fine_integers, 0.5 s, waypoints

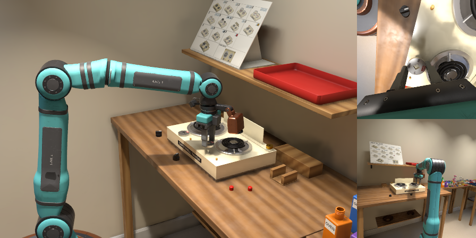R 538 -385 120, 0 0 -100, 98 18 0, 46. Base. Camera -628 -1350 826, 67 64 -38, 69 -72 -1
53757,-38496,12038,20055,24173,-71,4607,0,0,0

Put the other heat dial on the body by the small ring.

53238,-39165,10625,20112,24109,15,3663,4,-3,1
